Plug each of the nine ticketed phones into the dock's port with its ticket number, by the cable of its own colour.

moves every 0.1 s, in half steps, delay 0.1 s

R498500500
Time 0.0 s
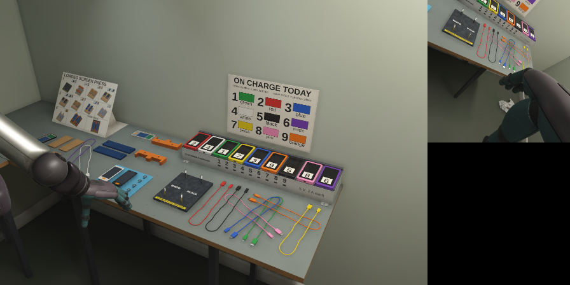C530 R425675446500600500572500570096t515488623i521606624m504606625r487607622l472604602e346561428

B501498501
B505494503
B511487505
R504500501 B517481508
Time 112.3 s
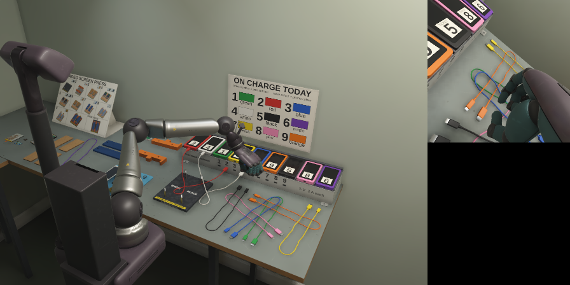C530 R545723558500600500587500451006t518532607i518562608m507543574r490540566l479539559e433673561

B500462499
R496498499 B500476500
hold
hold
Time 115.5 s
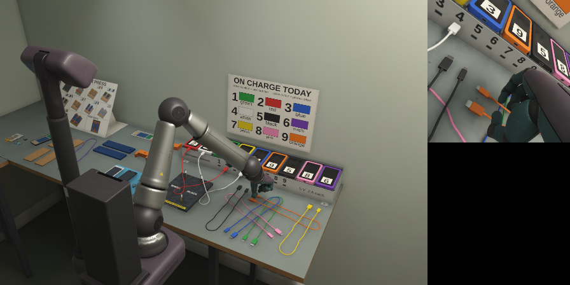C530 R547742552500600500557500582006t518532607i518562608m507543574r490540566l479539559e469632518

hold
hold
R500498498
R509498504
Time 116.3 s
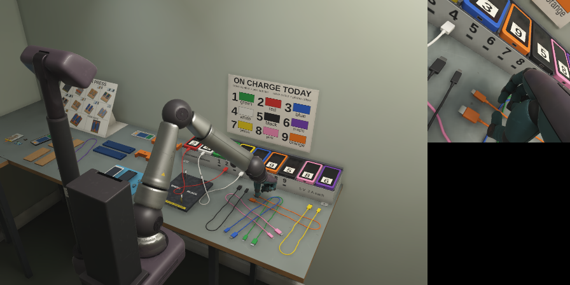C530 R552743556500600500557500582006t518532607i518562608m507543574r490540566l479539559e471634520

R554500536
R538498525
hold
R508498503
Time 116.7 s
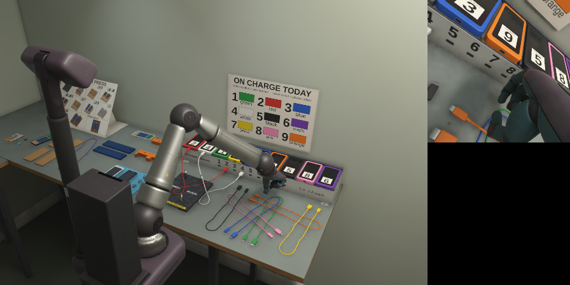C530 R561743562500600500557501582006t518532607i518562608m507543574r490540566l479539559e477640526

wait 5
R498498500
hold
hold
R479498484498502498500e480488496
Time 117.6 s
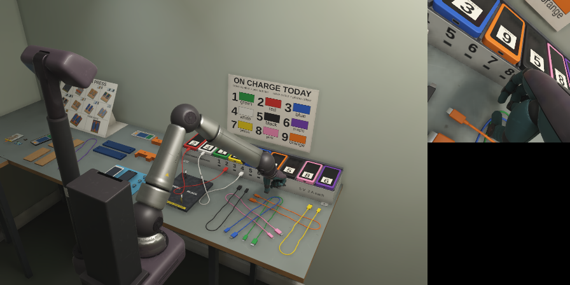C530 R561743562500600500557500582006t518532607i518562608m507543574r490540566l479539559e477641526

R457498468497504495500e464474485
R436498452496506491500e450460473
R428500446496506491500e447456466
R439512454495506493500e462468473
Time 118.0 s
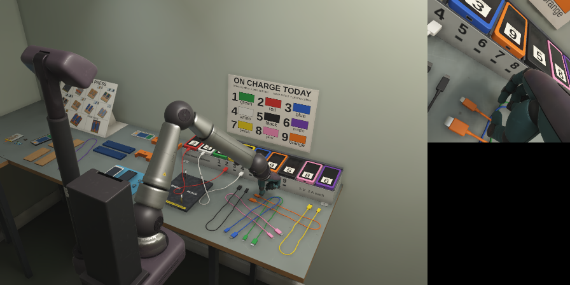C530 R554742557503600498559500580006t518532607i518562608m507543574r490540566l479539559e472637523

R455526467495504495500
R477536484
R489538492
R497532495
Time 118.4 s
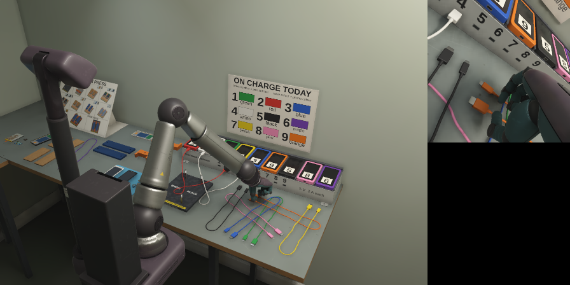C530 R547748552506600495561500579006t518532607i518562608m507543574r490540566l479539559e468633520

R498524498
R500514498
hold
hold
